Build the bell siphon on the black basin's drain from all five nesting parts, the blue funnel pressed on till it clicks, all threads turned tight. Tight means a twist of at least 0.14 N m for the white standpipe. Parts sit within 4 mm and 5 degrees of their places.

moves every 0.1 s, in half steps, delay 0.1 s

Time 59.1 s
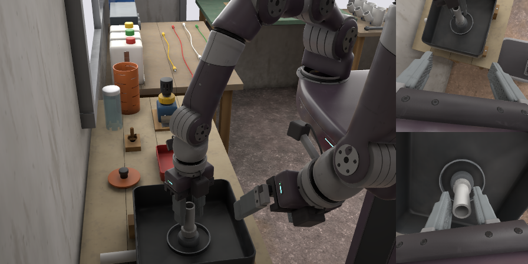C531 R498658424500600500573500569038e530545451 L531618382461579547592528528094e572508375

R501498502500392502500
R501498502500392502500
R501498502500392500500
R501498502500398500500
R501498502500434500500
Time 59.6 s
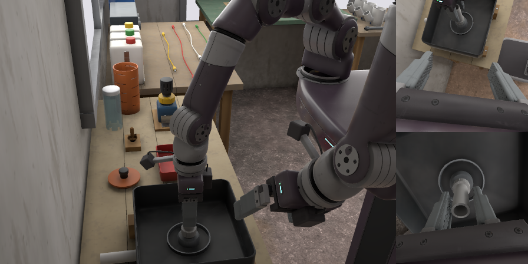C531 R498658424500600500484500599038e531545451 L531618382461579547592528528094e572508375

hold
hold
hold
R502498500500500500480
hold
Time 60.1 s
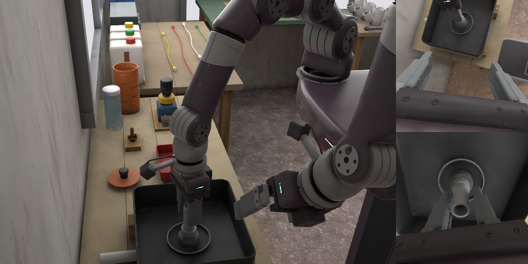C531 R498658424500600500456500590038e531545451 L531618382461579547592528528094e572508375

hold
hold
R501498504500524502500
R501498504500568500500
R501498504500602500500
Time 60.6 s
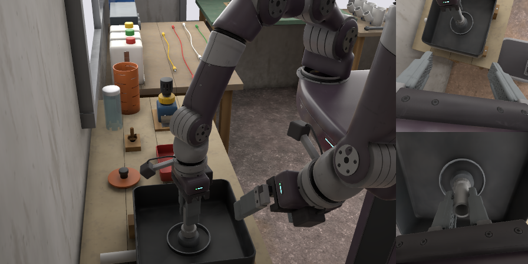C531 R499658423500600500467500594024e531545451 L531618382461579547592528528094e572508375

R501498504500614500500
R501498504500616500500
R501498504500616500500
R501498504500616500500
R501498504500616500500
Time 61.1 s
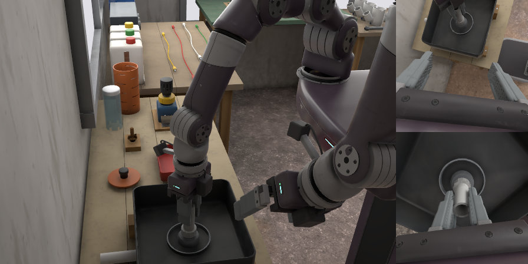C531 R499658423500600500562500579024e531545451 L531618382461579547592528528094e572508375

R501498504498616500500
R501498504498618500500
R501498504498618500500
R501498504498616500500
R501498504498616500500
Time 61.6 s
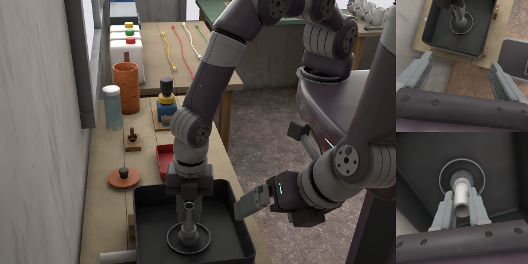C531 R499658423500600500599500487024e531545451 L531618382461579547592528528094e572508375

R501498504498616500500
R501498504498616500500
R501498504498616500500
R501498504498616500500
R501498504498616500500
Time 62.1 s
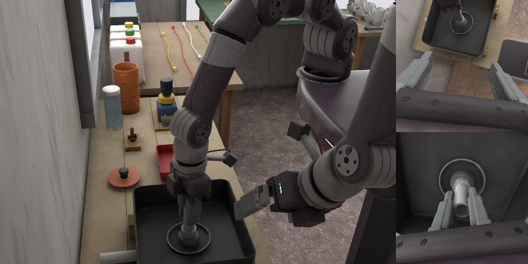C531 R499658423500600500540500408024e531545451 L531618382461579547592528528094e572508375

R501498504498616500500
R501498504498616500500
R501498504498616500500
R501498504498616500500
R501498504498618500500
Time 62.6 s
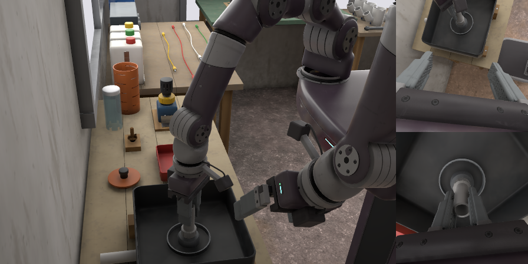C531 R499658423500600500443501418024e531546451 L531618382461579547592528528094e572508375

R501498504498616500500
R501498504500616500500
R501498504500616500500e495496497 Le500500498
R501498504500618500500
R501498504500618500500
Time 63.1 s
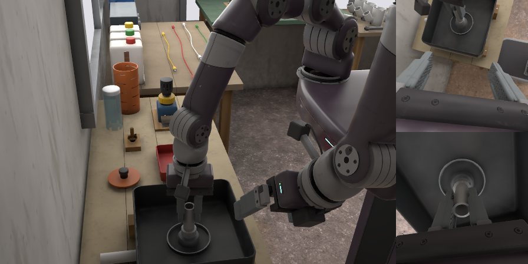C531 R499658423500600500400500507024e530545451 L531618382461579547592528528094e572508375

R501498504500592500500
R501498504500546500500
R501498504500514500500
hold
hold
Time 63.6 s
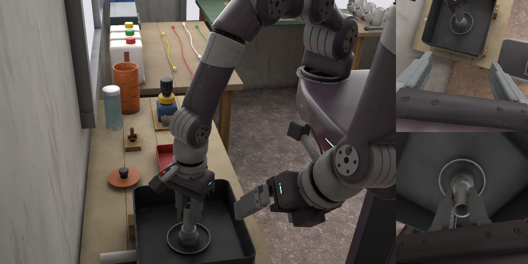C531 R499658423500600500417500556024e530545450 L531618382461579547592528528094e572508375

R501498502500500500500
hold
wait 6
R501498502500486500514
R501498504500468502500
R501498504500440502500
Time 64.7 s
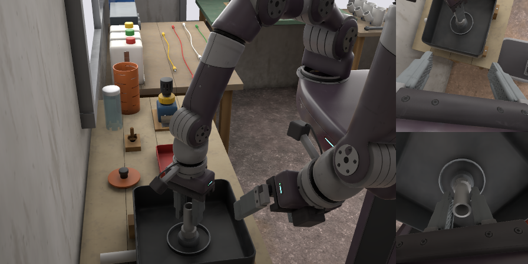C531 R499658423500600500413500550039e530545450 L531618382461579547592528528094e572508375

R501498502500416500500
R500498500500400500500
R500498502500392500500
R501498502500388500500
R501498502500386500500
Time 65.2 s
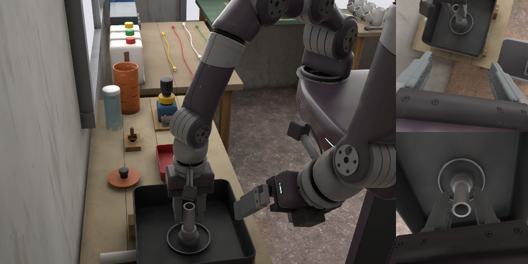C531 R498659424500600500404500471038e530545450 L531618382461579547592528528094e572508375

R501498502500386500500
R501498502500386500500
R501498502500386500500
R501498502500388500500
R501498502500388500500
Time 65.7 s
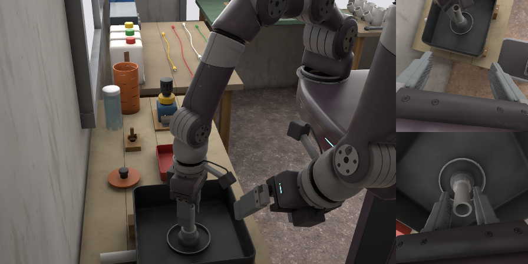C531 R498658423500600500474500403038e530545451 L531618382461579547592528528094e572508375

R501498502500386500500
R503498503500388500500
R503500503500388500500
R501500502500386500500
R501498502500386500500
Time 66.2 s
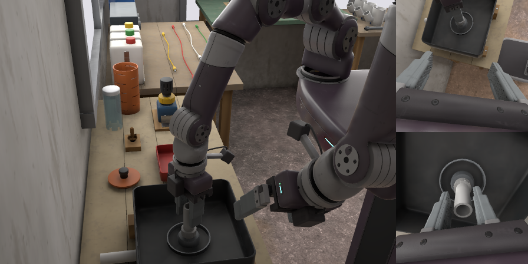C531 R499659424500600500568500427038e530545451 L531618382461579547592528528094e572508375

R501498502500386502500
R501498502500388502500
R501498502500388500500
R502498500500388500500
R502498500500386502500
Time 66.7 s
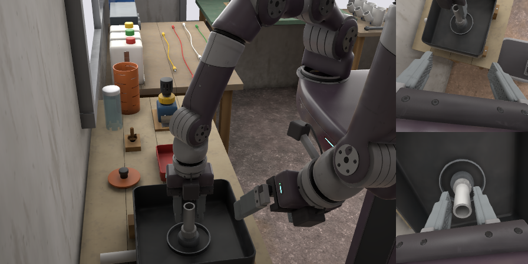C531 R498658424500600500598500520038e530545451 L531618382461579547592528528094e572508375

R501498502500388502500
R501498502500386500500
R501498502500388500500
R501498502500388502500
R501498502500386502500
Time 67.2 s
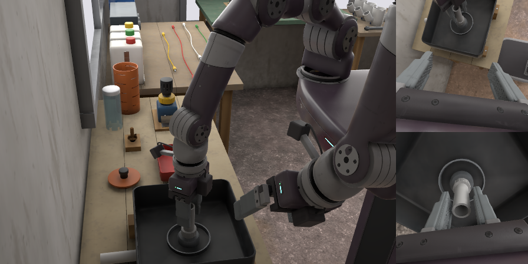C531 R498658423500600500535500594038e530546451 L531618382461579547592528528094e572508375

R501498502500386500500
R501498502500394500500
R501498502500432500500
hold
hold
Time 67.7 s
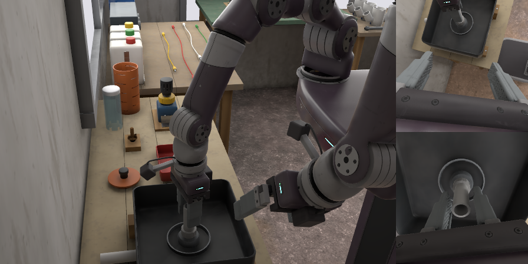C531 R499658423500600500456500590038e531545451 L531618382461579547592528528094e572508375

hold
R501500502500500500480
hold
hold
hold
R501498504500526500500
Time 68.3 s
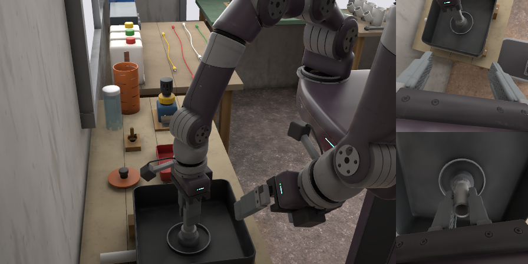C531 R499659423500600500456500590024e531546451 L531618382461579547592528528094e572508375

R501498504500568500500
R501498504500602500500
R501498504500614500500
R501498504500616500500
R501498504500616500500
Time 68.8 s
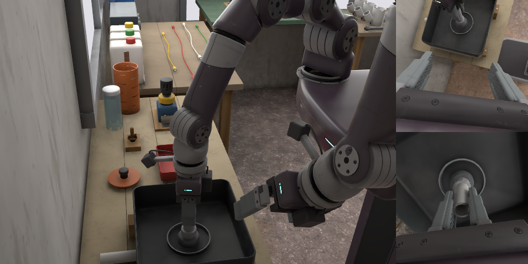C531 R499659423500600500516500599024e531546451 L531618382461579547592528528094e572508375

R501498504500616500500
R501498504500616500500
R501498504500616500500
R501498504500616500500
R501498504500616500500
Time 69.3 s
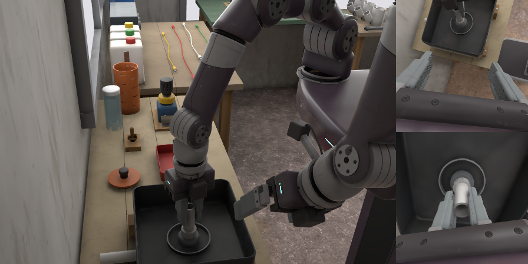C531 R499659423500600500592500538024e531546451 L531618382461579547592528528094e572508375

R501498504500616500500
R501498504500616500500
R501498504500618500500
R501498504498616500500
R501498504498616500500
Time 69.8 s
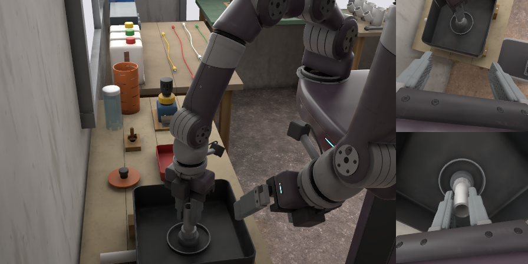C531 R499659423500600500580500440024e531546451 L531618382461579547592528528094e572508375

R501498504498616500500
R501498504498616500500
R501498504498616500500
R501498504498616500500
R501498504498616500500
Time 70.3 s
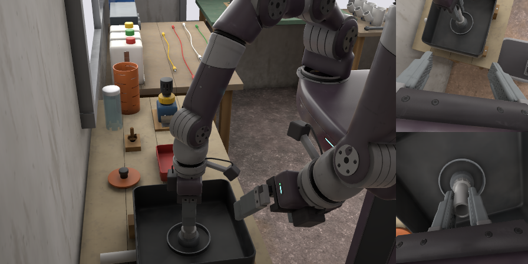C531 R499659423500600500490500401024e531546451 L531618382461579547592528528094e572508375

R501498504498616500500
R501498504498616500500
R501498504498616500500
R501498504498616500500
R501498504498616500500
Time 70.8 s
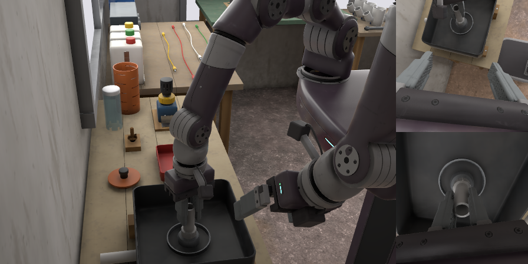C531 R499659423500600500410500457024e531546451 L531618382461579547592528528094e572508375

R501498504500616500500
R501498504500616500500
R501498504500592500500
R501498504500548500500
hold
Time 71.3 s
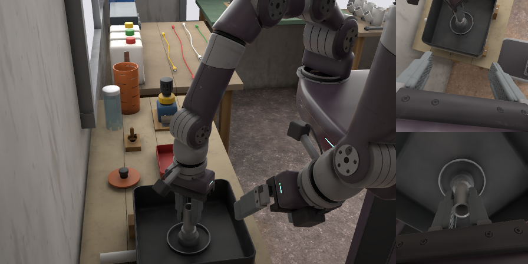C531 R499659423500600500414500550024e531546451 L531618382461579547592528528094e572508375

hold
R501498502
hold
hold
hold
R501498504500486500514
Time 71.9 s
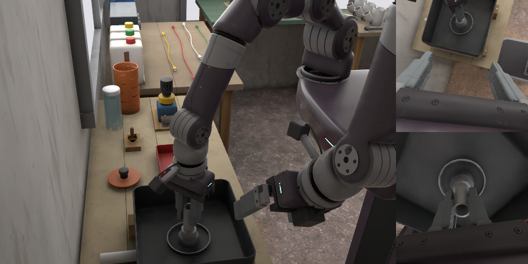C531 R499659423500600500417500555024e531546451 L531618382461579547592528528094e572508375

R501498504500468500500
R501498502500440500500
R501498502500418502500
R501498502500400502500
R501498502500392500500
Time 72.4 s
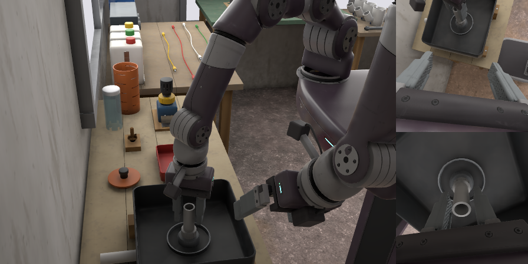C531 R499659424500600500401500511038e531546451 L531618382461579547592528528094e572508375

R501498502500386500500
R500498502500386500500
R501498502500386500500
R502498500500388500500
R502498500500388500500
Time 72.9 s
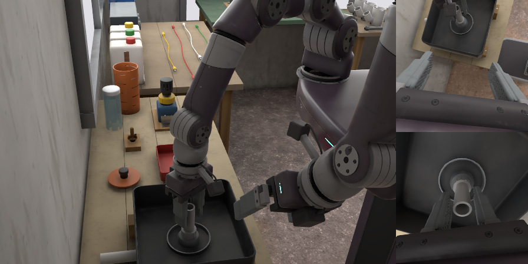C531 R498659424500600500438500421038e531546451 L531618382461579547592528528094e572508375

R501498502500386500500
R501498502500386500500
R501498502500386500500
R501498502500388500500
R501500502500388500500
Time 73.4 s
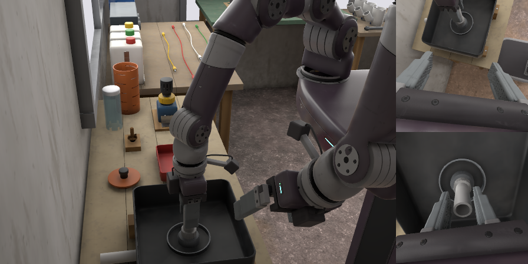C531 R498659423500600500534500406038e531546451 L531618382461579547592528528094e572508375

R501498502500388502500
R501498502500388502500
R501498502500386500500
R501498502500388500500
R501498502500388502500
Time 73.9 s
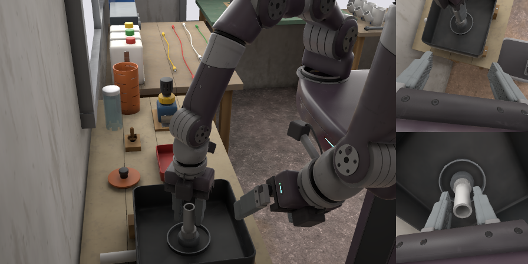C531 R498659424500600500598500479038e531546451 L531618382461579547592528528094e572508375

R501498502500386502500
R501498502500388500500
R501498502500386500500
R501498502500388502500
R501498502500388502500
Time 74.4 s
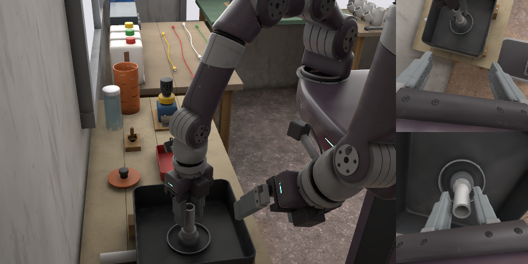C531 R498659424501600500569500572038e531546451 L531618382461579547592528528094e572508375

R501498502500388502500
R501500502500386500500
R501500502500386500500
R501498502500396500500
R502498500500432502500
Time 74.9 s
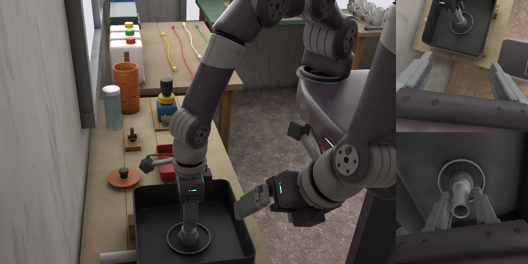C531 R498659424501600500475500597038e531546451 L531618382461579547592528528094e572508375

R502498500500474502500
hold
hold
R501498502500502500480
hold
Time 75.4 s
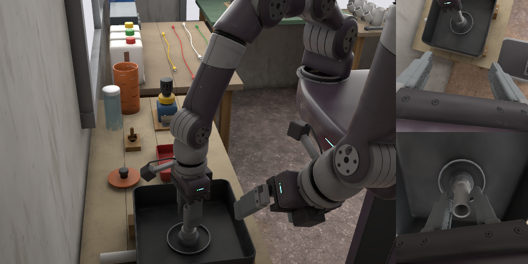C531 R498659423500600500456500590038e531546451 L531618382461579547592528528094e572508375

hold
hold
R501498504500508500500
R501498504500546500500
R501498504500586500500
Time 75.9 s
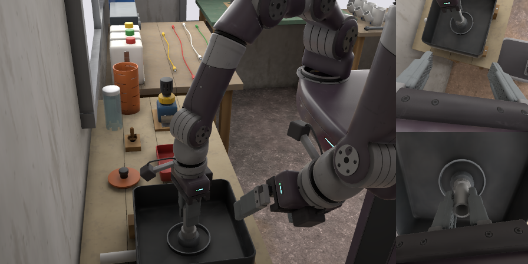C531 R498659423500600500461500592024e531546451 L531618382461579547592528528094e572508375

R501498504500610500500
R501498504498616500500
R501498504498616500500
R501498504498616500500
R501498504498616500500
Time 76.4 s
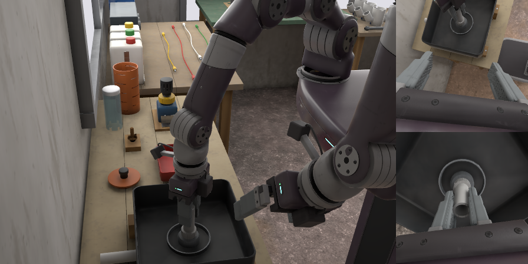C531 R499659423500600500554500584024e531546451 L531618382461579547592528528094e572508375

R501498504498616500500
R501498504498618500500
R501498504498616500500
R501498504498614500500
R501498504498616500500
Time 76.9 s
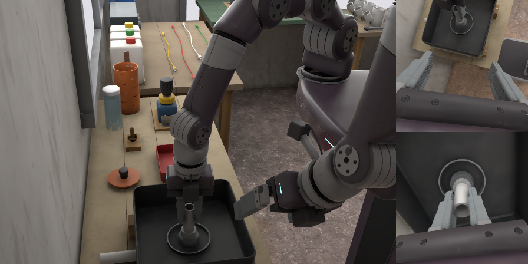C531 R499659423500600501600500497024e531546451 L531618382461579547592528528094e572508375

R501498504498616500500
R501498504498616500500
R501498504498616500500
R501498504498616500500
R499498504498616500500
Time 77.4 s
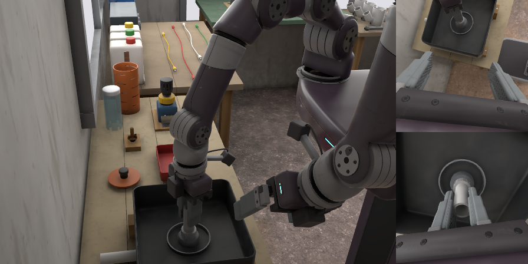C531 R499659423500600501550500413024e531547451 L531618382461579547592528528094e572508375

R499498504498618500500
R499498504500616502500
R499498504500616500500
R499498504500616500500
R501498504500616502500
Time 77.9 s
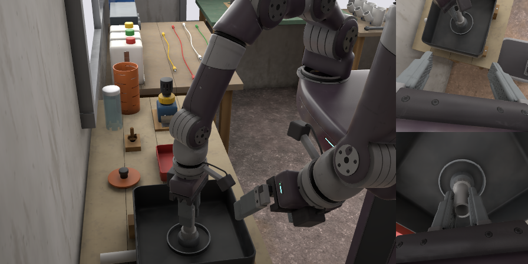C531 R499659423501600500451501413024e531547451 L531618382461579547592528528094e572508375

R501498504500616500500
R501498504500616500500
R501498504500616500500
R501498504500616500500
R501498504500616500500
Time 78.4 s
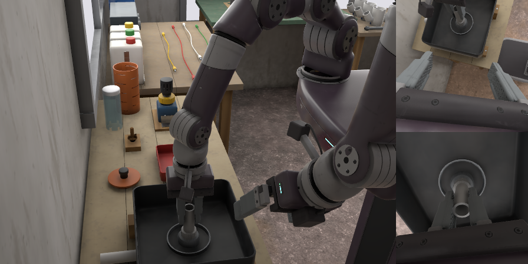C531 R499659423500600500400500497024e531547451 L531618382461579547592528528094e572508375

R501498504500608500500
R501498504500570500500
hold
R501498504500506500500
hold
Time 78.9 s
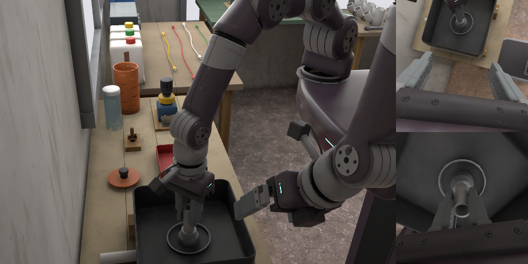C531 R499659423500600500417500555024e531547451 L531618382461579547592528528094e572508375

R501498502500500500500
hold
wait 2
R501498504500486500514
R501498504500468500500
R501498504500440500500
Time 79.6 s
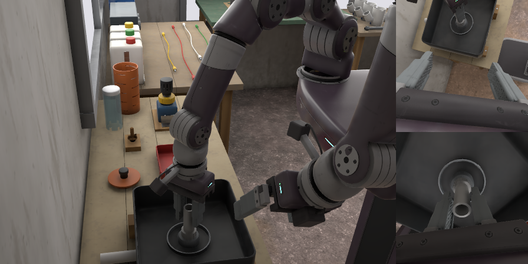C531 R499659423500600500413500550039e531547451 L531618382461579547592528528094e572508375

R501498502500416502500
R501498502500402502500
R502498500500398500500
R501498502500394500500
R501498502500394500500
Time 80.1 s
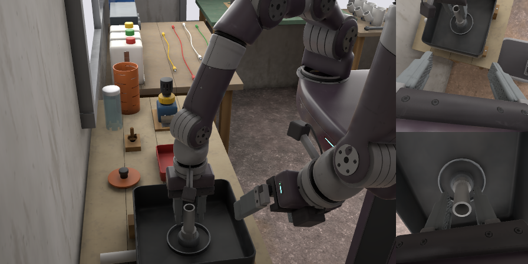C531 R499659423500600500404500473038e531547451 L531618382461579547592528528094e572508375

R501498502500394500500
R501498502500394500500
R501498502500392500500
R501498502500392500500
R501498502500394500500
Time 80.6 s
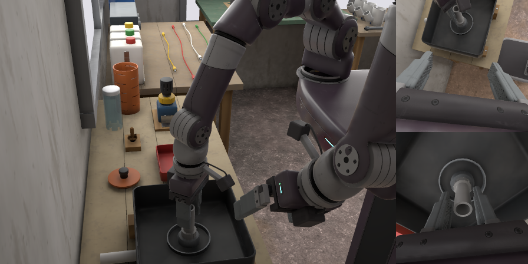C531 R498659424500600500467500406038e531547451 L531618382461579547592528528094e572508375

R501500502500402500500
R501498502500436500500
R501498502
hold
hold
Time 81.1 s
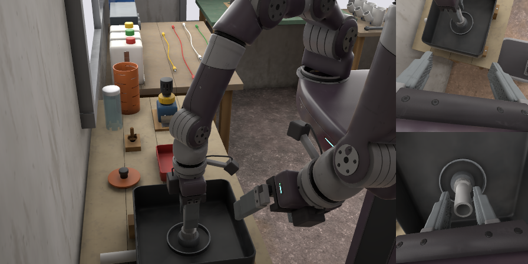C531 R498659424500600500523500403038e531547451 L531618382461579547592528528094e572508375

R502498500500500500480
hold
hold
hold
R501498504500520500500
R501498504500556500500
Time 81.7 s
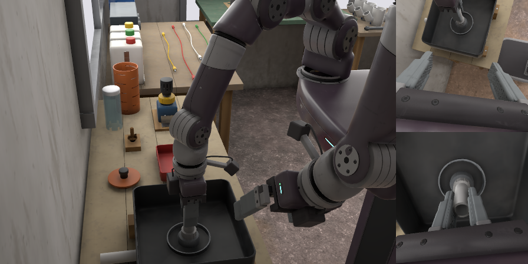C531 R499659423500600500523500403024e531547451 L531618382461579547592528528094e572508375

R501500504500584500500
R501500504500594500500
R501500504500596500500
R501500504500596500500
R501500504500596500500
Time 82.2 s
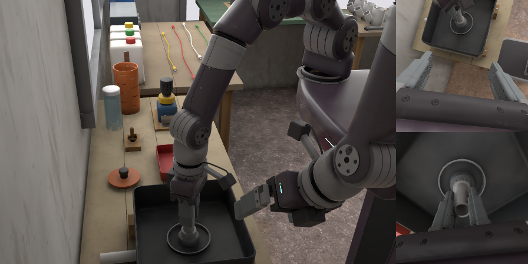C531 R499659423500600500458500409024e531547451 L531618382461579547592528528094e572508375

R501498504500596500500
R501498504500584500500
R501498504500566500500
R501498504500550500500
R501498504500544500500
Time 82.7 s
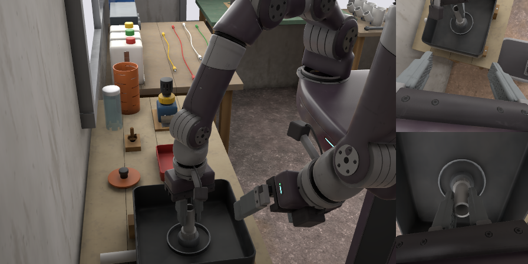C531 R499659423500600500407500463024e531547451 L531618382461579547592528528094e572508375

R501498504500542500500
R501498504500542500500
R501498502500536500500
hold
hold
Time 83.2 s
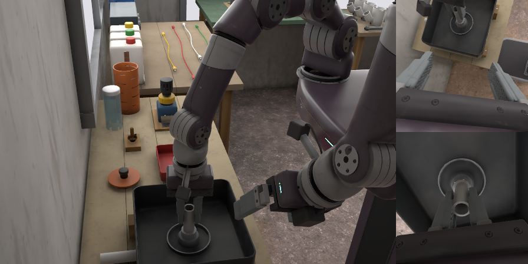C531 R499659424500600500400500496025e531547451 L531618382461579547592528528094e572508375

hold
R500498500500502500540
R500498500500502500540
R502500500500502500540
R501500502500500500534
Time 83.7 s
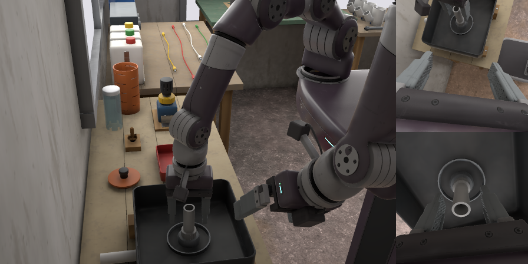C531 R498659423500600500400500499064e531547451 L531618382461579547592528528094e572508375

hold
hold
R503486503
R503468503
R504458517497508497500
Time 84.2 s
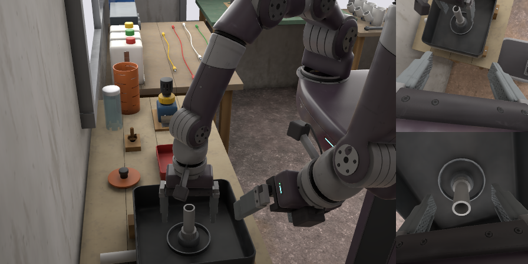C531 R499658424500600500400500499094e531547451 L531618382461579547592528528094e572508375

R510460547492518490500
R515470577487526485500
R519482595486532482500
R521490603484536482500
R520494607481536485500
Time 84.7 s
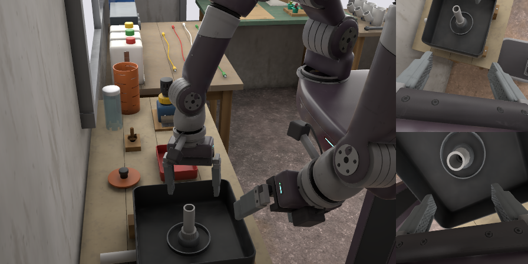C531 R502650439510599490402512519094e530536463 L531618382461579547592528528094e572508375

R519496605478536489500
R516498606479538493500
R515500604478538497500
R514502606478538499500
R514502606479538501500
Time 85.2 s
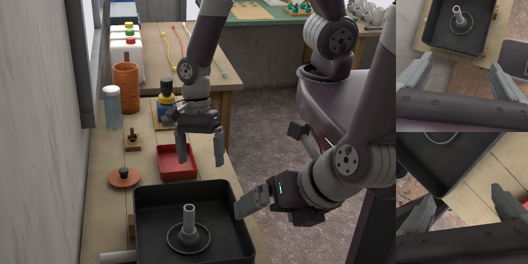C531 R506650466509593466415525546094e529532487 L531618382461579547592528528094e572508375

R512502606482536506500
R511504605483538510500
R508504607483538512500
R508504609486538515500
R508506609490538516500
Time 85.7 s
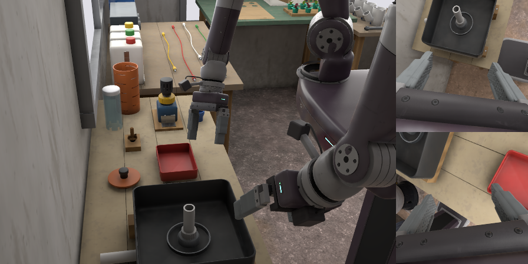C531 R509651493487586450432529567094e536535512 L531618382461579547592528528094e572508375

R506506608492540517500
R505506610494540517500
R505508612498540518500
R504510614500540518500
R504510614502540519500
